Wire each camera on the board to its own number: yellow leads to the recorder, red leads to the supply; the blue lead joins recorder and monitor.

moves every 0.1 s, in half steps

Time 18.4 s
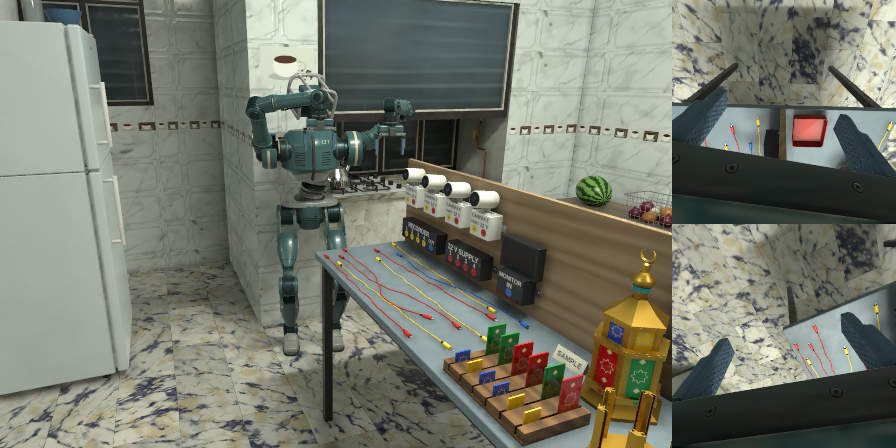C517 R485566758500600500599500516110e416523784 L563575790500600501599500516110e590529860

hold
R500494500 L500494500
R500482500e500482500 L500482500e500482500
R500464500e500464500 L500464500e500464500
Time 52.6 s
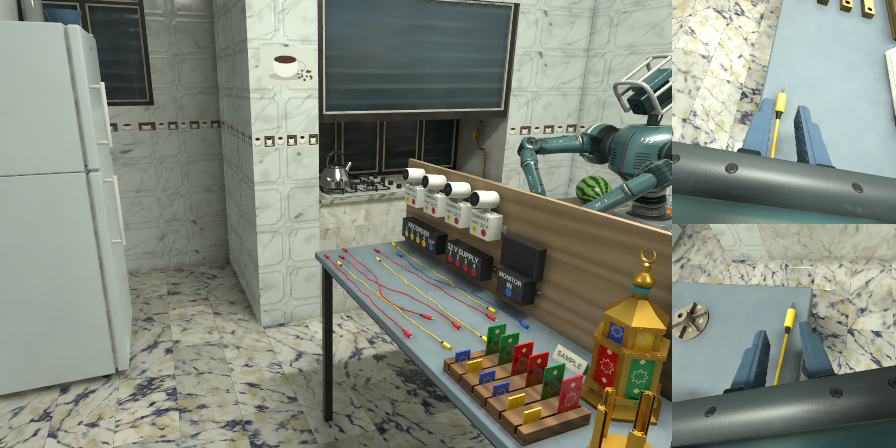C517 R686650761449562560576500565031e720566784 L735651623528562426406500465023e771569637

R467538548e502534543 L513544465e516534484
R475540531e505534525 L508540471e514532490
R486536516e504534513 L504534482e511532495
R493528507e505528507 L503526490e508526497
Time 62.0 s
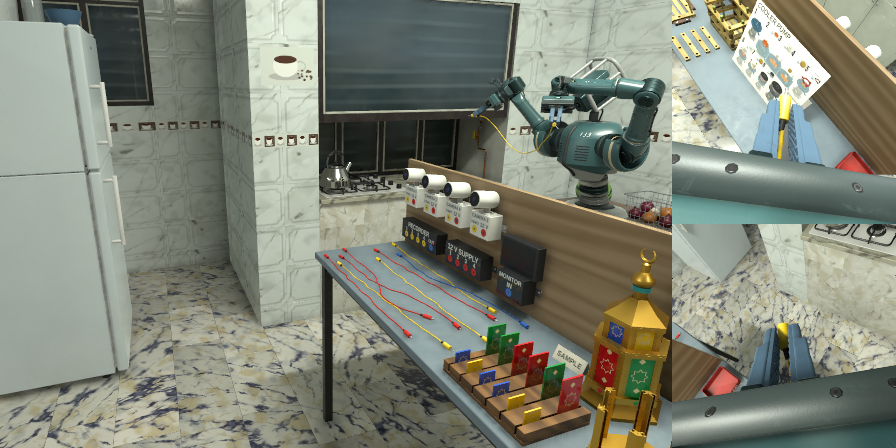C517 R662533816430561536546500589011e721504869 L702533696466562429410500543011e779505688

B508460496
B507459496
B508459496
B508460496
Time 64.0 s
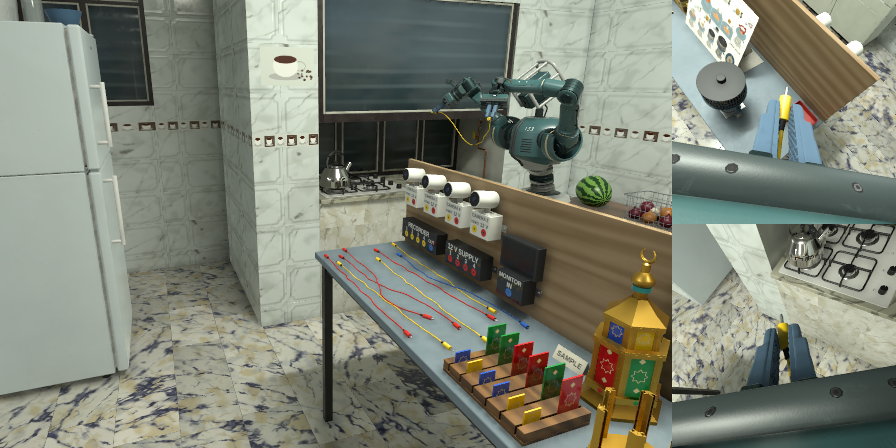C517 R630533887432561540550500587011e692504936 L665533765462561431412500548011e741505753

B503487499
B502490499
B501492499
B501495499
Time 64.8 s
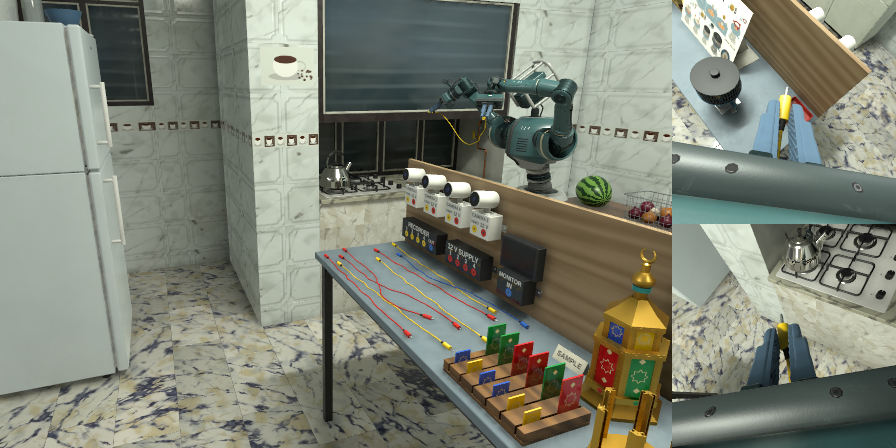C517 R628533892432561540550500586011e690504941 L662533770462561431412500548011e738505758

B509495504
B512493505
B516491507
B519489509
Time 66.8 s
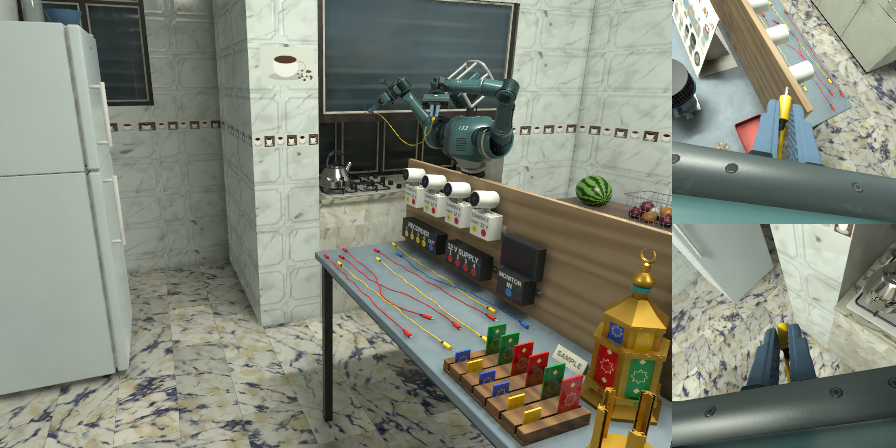C517 R542533872424561523529500596011e590504934 L603533761479562424403500526011e680505767

B560469527
B561468528
B563467529
B564466529
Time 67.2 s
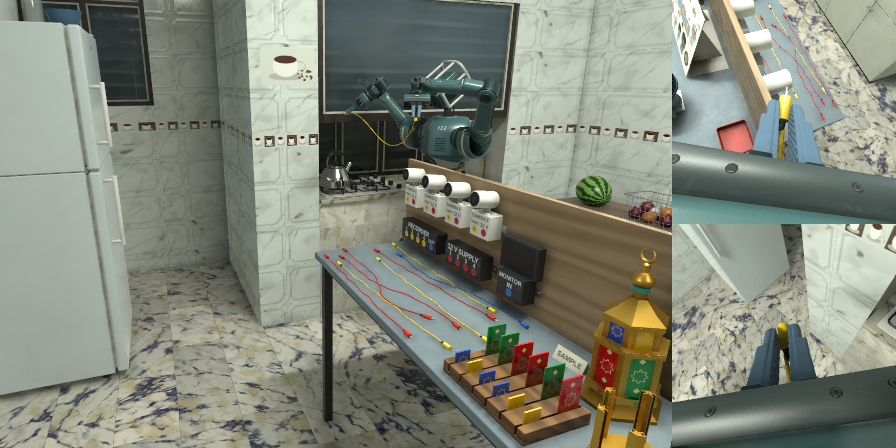C517 R513533860423561516521500598011e556504926 L584533754486562422402500518011e660505767

B566466530
B566466530
B567465531
B567465531
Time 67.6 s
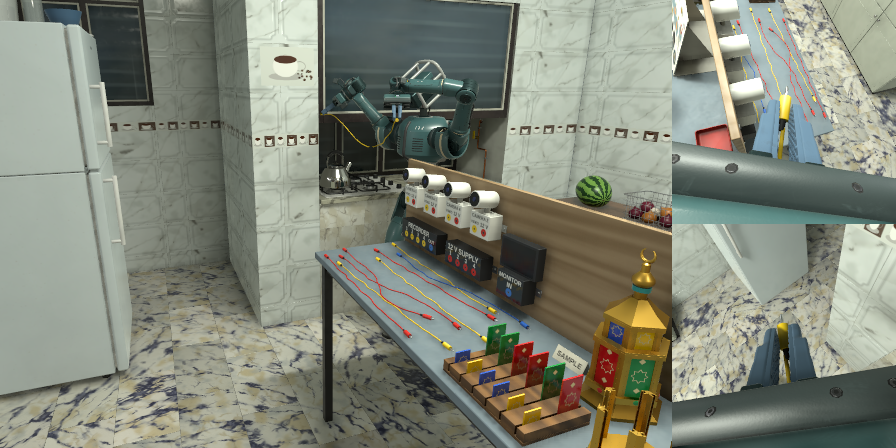C517 R483533844422561509512500599011e519504914 L563533746493562421400500509011e637505765

B568465531
B569464531
B569464531
B568465531
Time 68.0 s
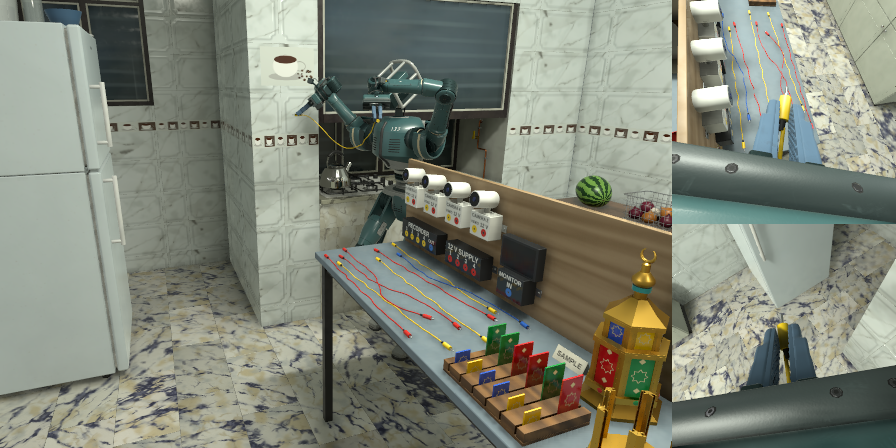C517 R453533825421561502502500600011e483504898 L542533735500562421400500499011e615505761

B569465531
B568465531
B567465530
B567465531
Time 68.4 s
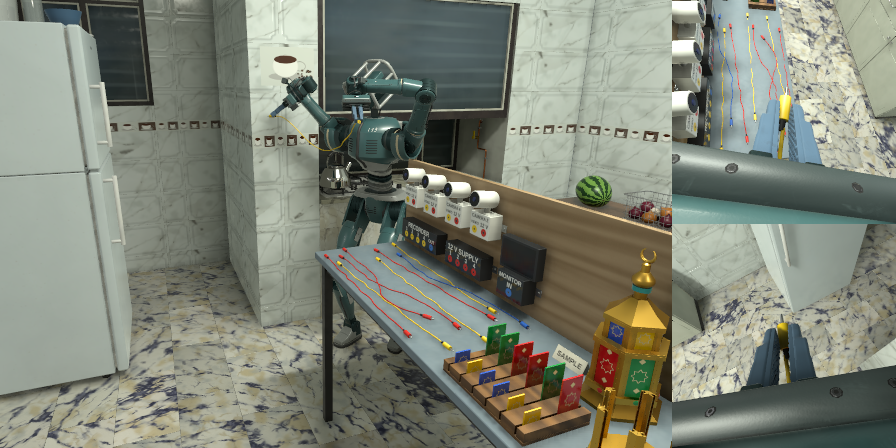C517 R425533804421561494493500600011e449504879 L522533722508562422401500490011e592505755

B566465530
B565466530
B565466529
B564467529
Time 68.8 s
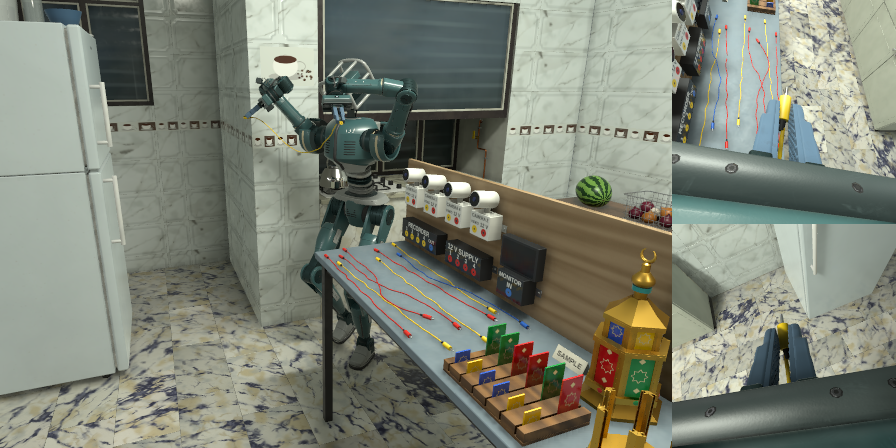C517 R401533781422561487484500599011e417504858 L505533708515562423402500481011e571505747

B562467528
B561468528
B559469527
B557470526
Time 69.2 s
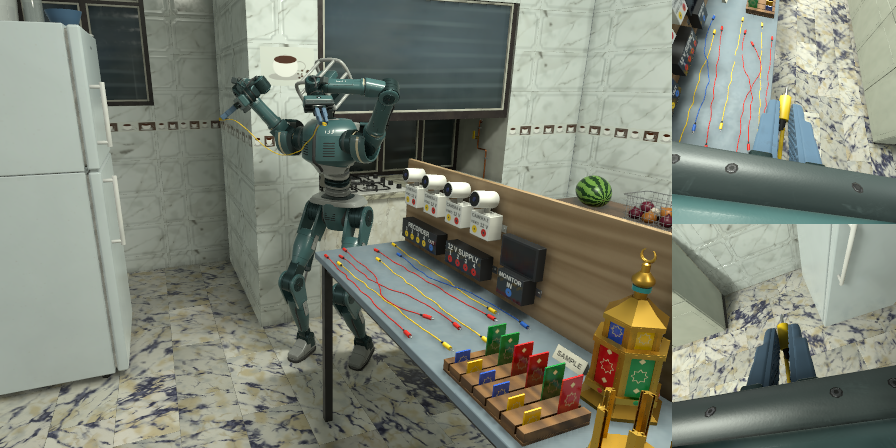C517 R380533757423561481476500597011e390504835 L489533693521562424404500473011e553505738

B556471525
B554472524
B552473524
B549474523
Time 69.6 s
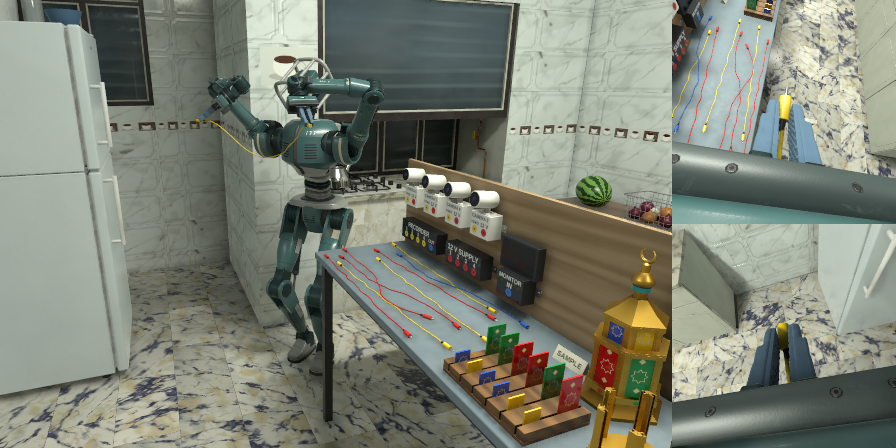C517 R363533735425561475469500595011e367504814 L477533679527562426406500466011e537505728

B547475521
B544476520
B542478519
B540479518
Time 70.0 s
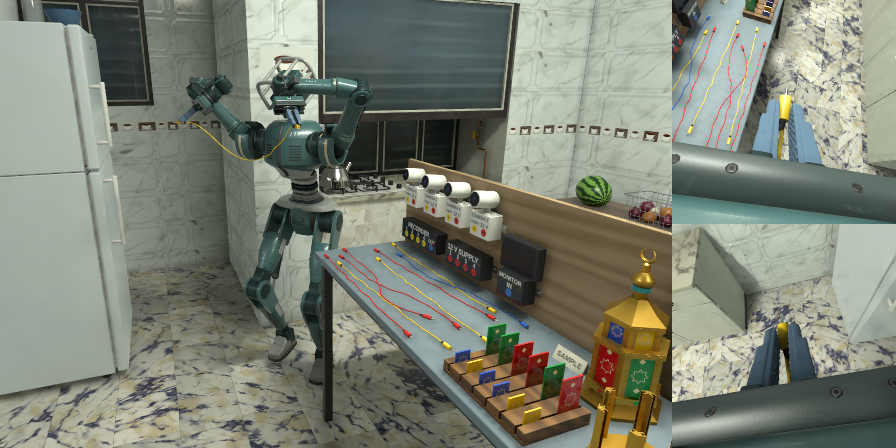C517 R350533715427561471463500593011e349504794 L468533667531562428408500460011e524505720

B537480517
B534482516
B531483514
B528485513
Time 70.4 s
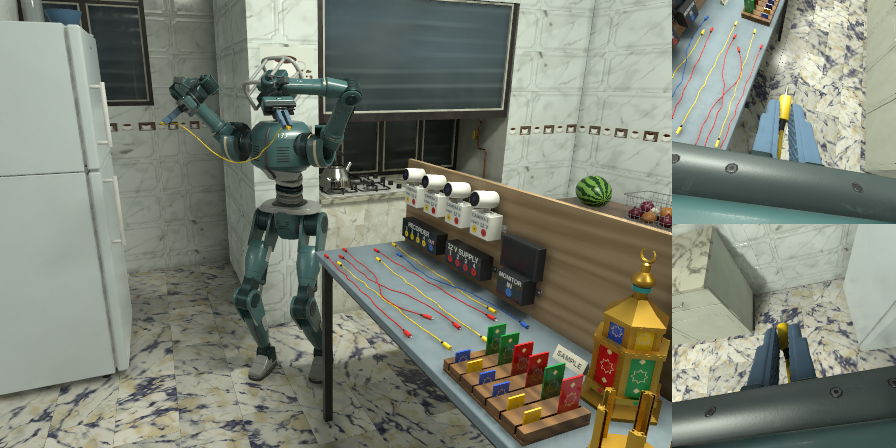C517 R341533700428561467458500591011e337504778 L461533657535562429410500456011e514505712

B525486512
B523488511
B520489509
B517491507
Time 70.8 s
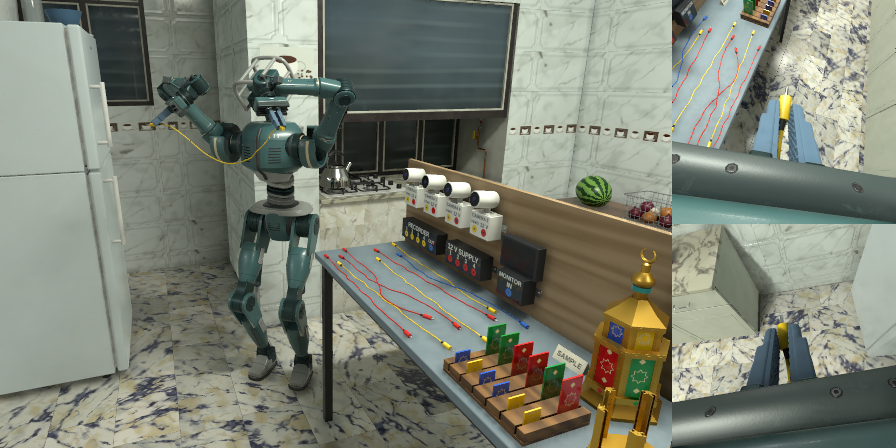C517 R336533689429561465455500590011e328504767 L457533650537562431412500453011e508505707

B514492506
B510494505
B507496504
hold
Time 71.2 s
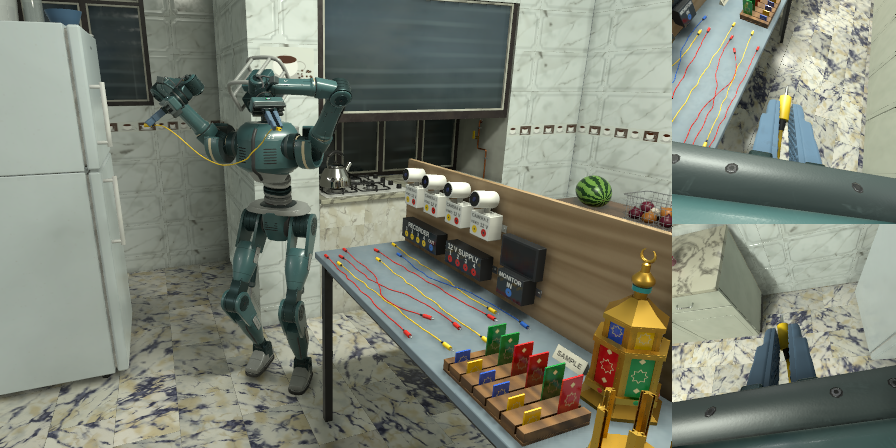C517 R333533684430561464454500589011e325504762 L454533647538562431413500451011e505505705

B502499501
B502498503
B504497507
B506495511
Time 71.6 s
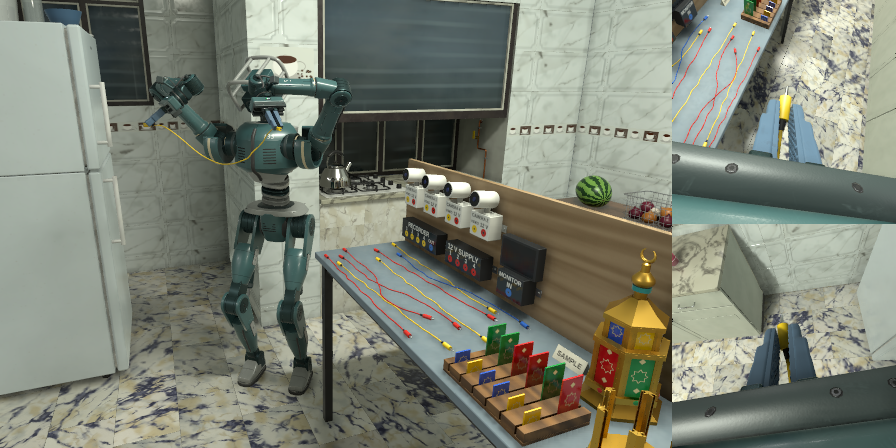C517 R333533682430561463453500588011e324504760 L455533646539561431413500450011e505505705

B509492516
B511489520
B514488524
B516486528
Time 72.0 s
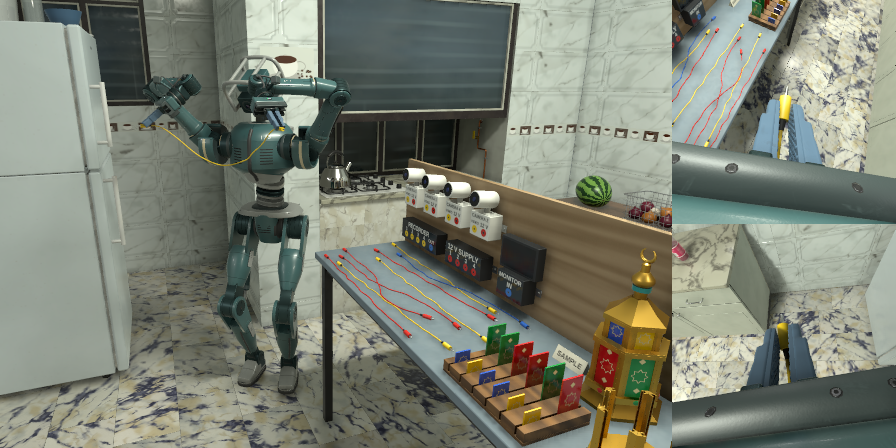C517 R333533674432561459448500586011e320504751 L457533645543561434416500446011e504505706

B518484532
B520482536
B522481540
B525479544
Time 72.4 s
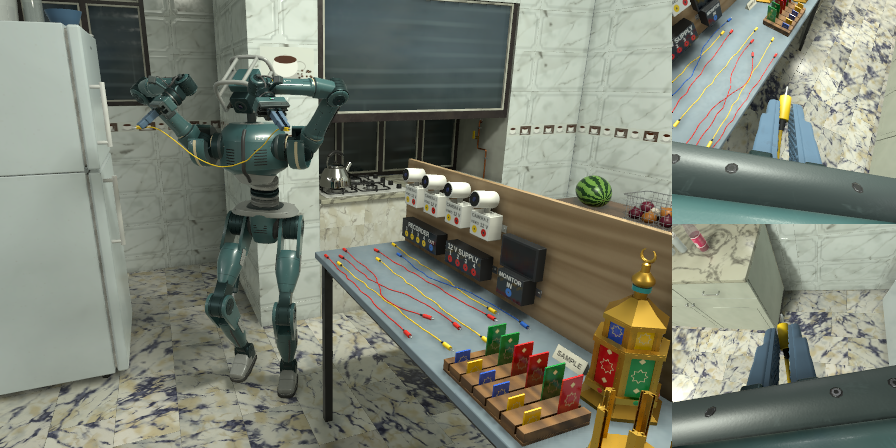C517 R336533658437561452439500580011e314504734 L462533643550561439422500437011e502505709

B527477547
B529476551
B530475554
B532473557
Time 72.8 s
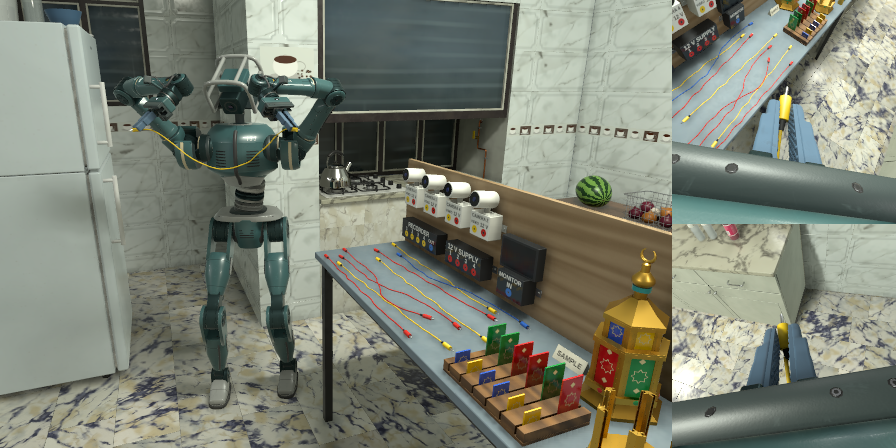C517 R342533637445561443428500569011e309504708 L469533641558561447433500426011e499505712

B534471559
B536470563
B538469566
B539468568
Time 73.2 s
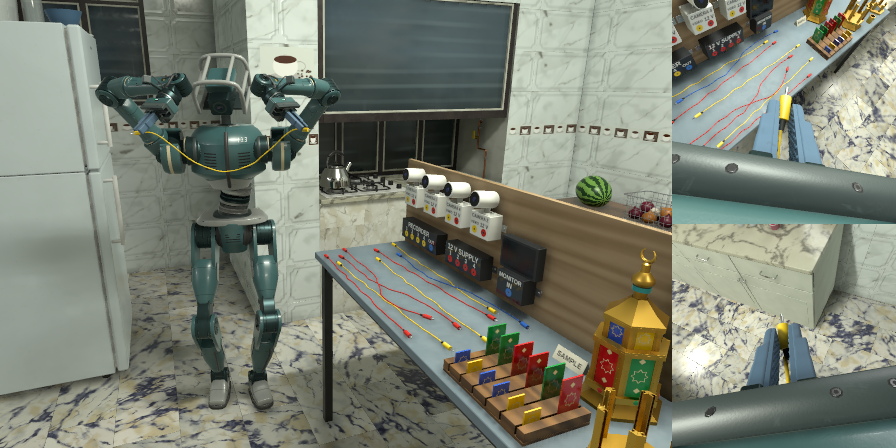C517 R354533612457561434416500555011e308504676 L478533639567561459448500415011e494505715

B540467570
B541466572
B543465574
B544465576
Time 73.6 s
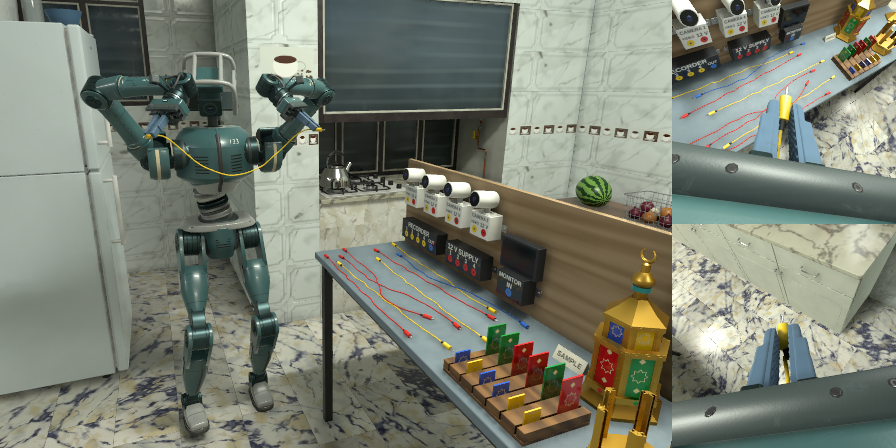C517 R373533586472561426407500536011e314504639 L488533640574561474467500406011e487505717

B545464577
B545463579
B545463579
B546464579
